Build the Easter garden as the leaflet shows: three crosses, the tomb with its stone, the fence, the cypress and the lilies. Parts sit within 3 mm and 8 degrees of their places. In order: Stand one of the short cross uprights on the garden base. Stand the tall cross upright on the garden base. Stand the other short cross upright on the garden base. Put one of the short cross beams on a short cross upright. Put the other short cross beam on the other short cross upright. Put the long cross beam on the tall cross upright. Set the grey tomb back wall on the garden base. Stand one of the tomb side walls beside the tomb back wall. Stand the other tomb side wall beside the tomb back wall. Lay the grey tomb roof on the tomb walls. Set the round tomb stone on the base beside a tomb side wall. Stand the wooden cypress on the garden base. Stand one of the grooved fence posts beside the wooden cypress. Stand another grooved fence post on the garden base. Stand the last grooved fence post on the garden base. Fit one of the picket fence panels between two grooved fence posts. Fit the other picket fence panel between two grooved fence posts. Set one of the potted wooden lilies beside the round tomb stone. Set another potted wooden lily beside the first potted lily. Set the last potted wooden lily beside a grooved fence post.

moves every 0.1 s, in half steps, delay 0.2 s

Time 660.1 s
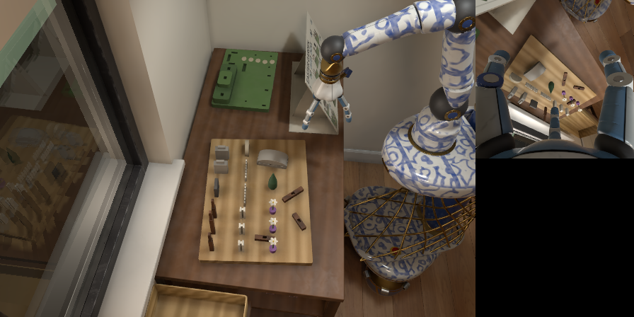C552 R561753489499600500519500402142t500418647i571541647m429541647e639667493

hold
R500494500
R500480500e500482500
R500466500e500464500
R500460500e498456500
R500468500e498464500
R500482500e500480500
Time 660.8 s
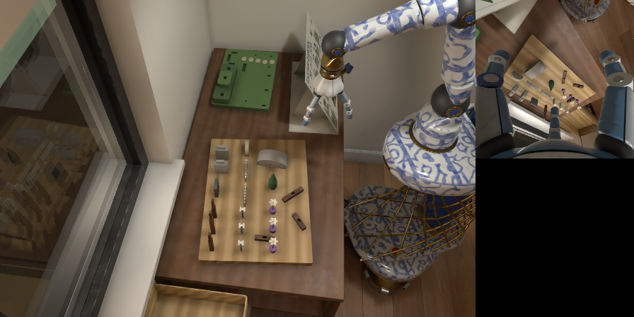C552 R561748489499600500519500402142t500418647i571541647m429541647e639664493

hold
hold
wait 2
B501501497
B506504486
B514509470
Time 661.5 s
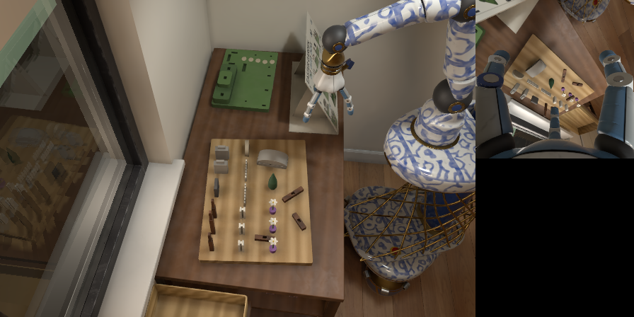C552 R561745489499600500519500402142t500418647i571541647m429541647e639659493

B522513453
B527516441
B530517435
R500500502 B530517435
B528516441
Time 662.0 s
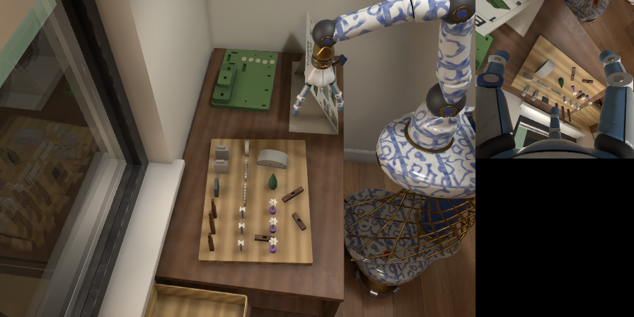C552 R553745497499600500506500400142t500418647i571541647m429541647e632659491

B522513453
B514509469
hold
hold
B500500500
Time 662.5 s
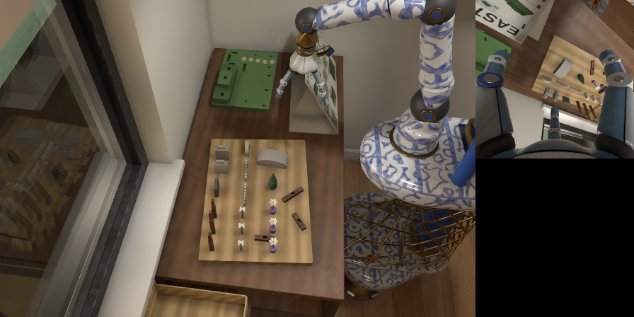C552 R544745511500600500487500401142t500418647i571541647m429541647e620659490

R499492498t500506500i495497500m505497500
R495484493t500512500i490494500m510494500
R485490480500502504500t500511500i490494500m510494500
R471504462501506506500t500509499i491495499m509495499
R454516439500508511500t500506500i491495500m509495500
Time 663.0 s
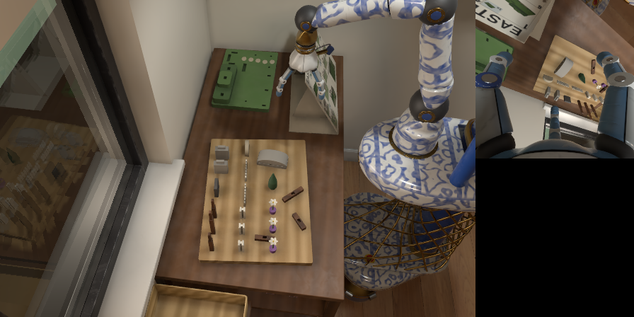C552 R544743511499600500487500401134t500425647i565538647m435538647e620659490

R441522423499510513500t500505500i490495500m510495500
R436524416500510515500t500506500i490494500m510494500
R435526413501510517500t500507500i490494500m510494500
R435528413499510518500t500508500i490494500m510494500
R435528413498512516500t500508500i490494500m510494500
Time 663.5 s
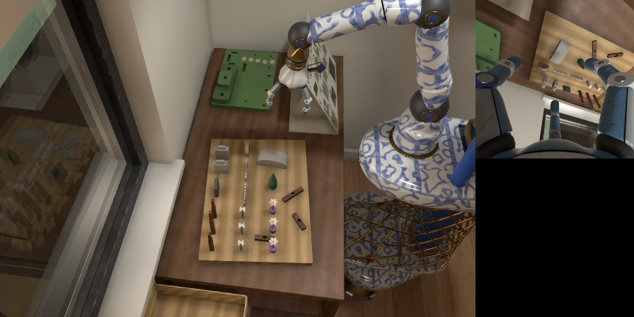C552 R532747495490600501479499402103t500437647i550529647m450529647e615660488

R435528413498512516500t500508500i490494500m510494500
R435526413499510518500t500508500i490494500m510494500
R435526413497510519500t500508500i489494500m511494500
R435528413497510519500t500511500i489494500m511494500
R433528413497510519500t500512500i489494500m511494500
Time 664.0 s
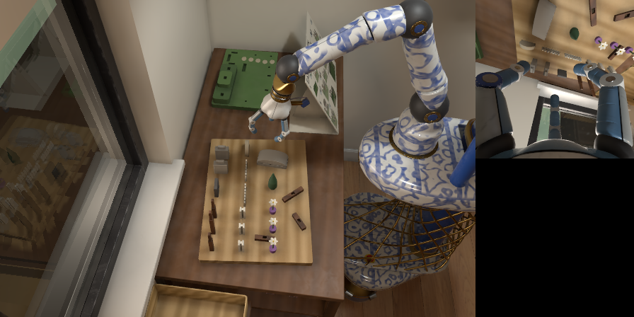C552 R514754472477597502470495405072t500449647i535520647m465520647e604664483

R433526413496510517500t500512500i495497500m505497500
R435526413496510517500t500512500i495497500m505497500
R435528413497510519500t500513500
R435528413497510519500t500503499i494497498m506497498
R433528413495510519500t500509496i485491493m515491493
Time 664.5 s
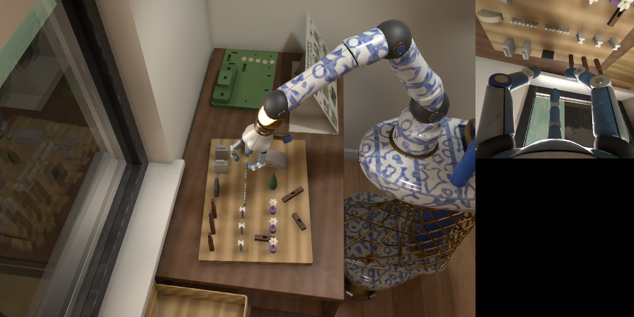C552 R497762448464593502462487408041t500467647i523513647m477513647e591673473

R433526413494510518500t500501500i499499500m501499500
R433526415494510518500t500508498i494496497m506496497
R433528415495510519500t500498502i508504503m492504503
R435528415497510519500t500500501
R444526426496508515500
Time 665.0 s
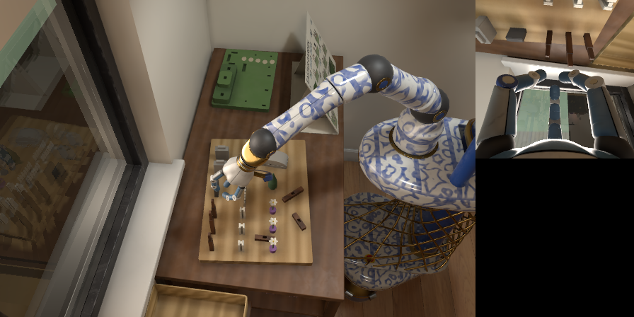C552 R479769425451587502456478413021t500477645i514508644m486508644e580688457

R455524441495506513500
R473522466498504510500
R486522482
R494512496
hold
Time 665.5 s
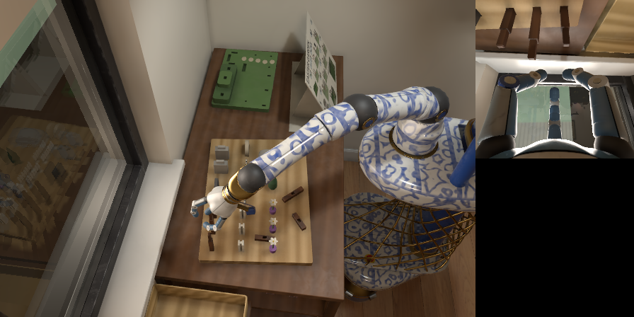C552 R467776408442582503453471417030t500477646i520511646m480511646e573707445

hold
R500500500
hold
hold
hold
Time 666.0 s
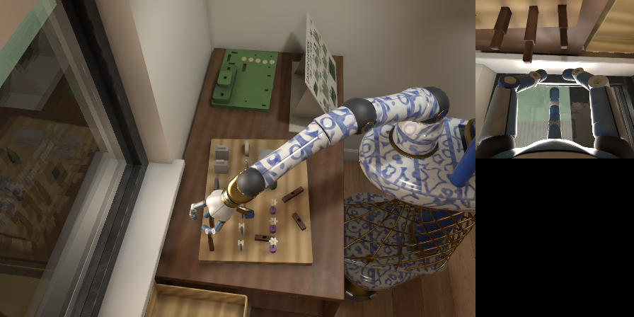C552 R466777407442581504454470417030t500477646i520511646m480511646e572709444

R501492502
R502488499
R506496493499498503500
R511512485499496503500
R514524481501496502500
R512530482501496502500
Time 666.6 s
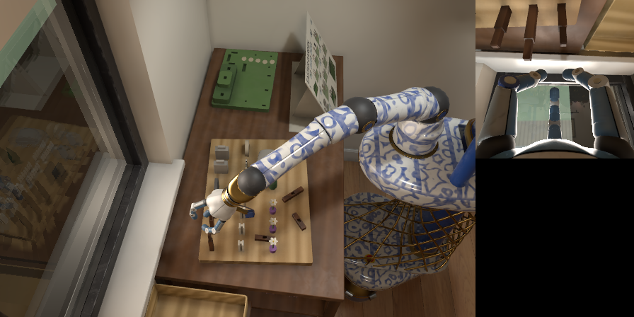C552 R466776407441581503454470416030t500477646i520511646m480511646e573707444

R509530490501498502500
R503522497
R502512499
hold
hold
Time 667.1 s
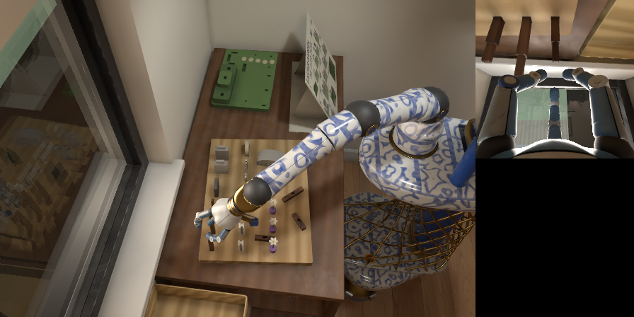C552 R469783403440580502457469415030t500477646i520511646m480511646e574708441

hold
hold
R499514498
R501530497501498497500
R502548499
R501558502
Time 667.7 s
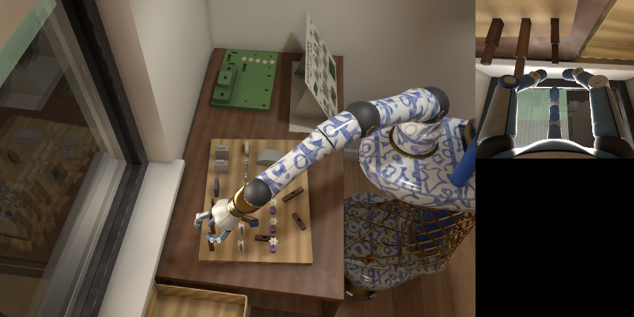C552 R469784403440580502457469415030t500477646i520511646m480511646e574709441

R500560500
R502558499
R500544500
R501528502
R500512500
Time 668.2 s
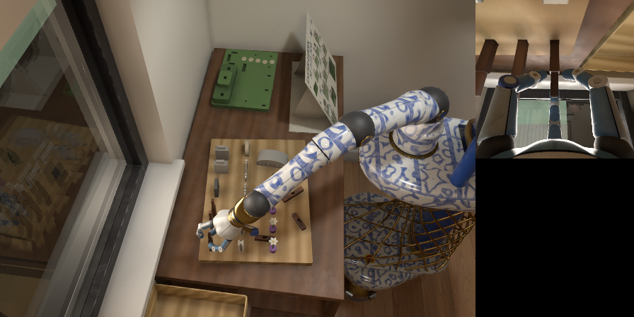C552 R469799403441580502457470415030t500477646i520511646m480511646e572717439

R500502500
hold
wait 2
Rt500508500i493497500m507496500
hold
Ri494497500m506497500
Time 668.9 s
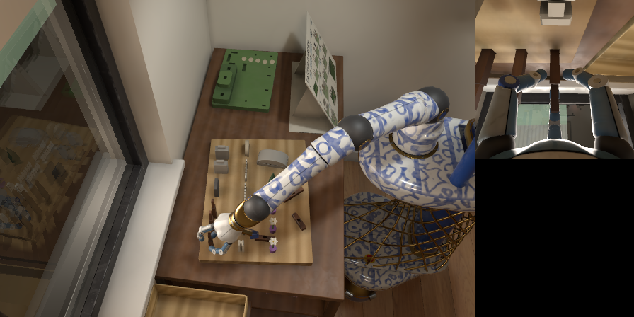C552 R469803403441580502457470415030t500477646i520511646m480511646e571719439

hold
Rt500502500i496497499
Rt500503500i495496499
Rt500504500i494494498
Rt500505499i494493498
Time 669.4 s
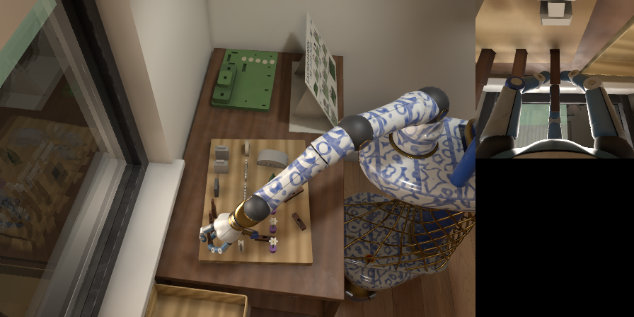C552 R469803403441580502457470415017t500484647i515509647m486508647e571719439

Rt500505498i494493496
Rt500505496i494492495
hold
hold
R500488500
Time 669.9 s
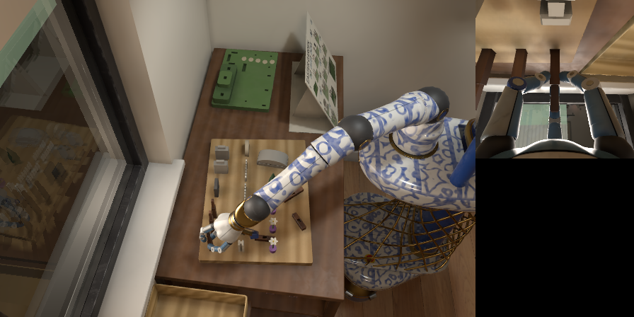C552 R469803403441580502457470415015t500484647i513508647m487508647e571719439

R500474500
R501462502
R502454504
R501434513
R501414523
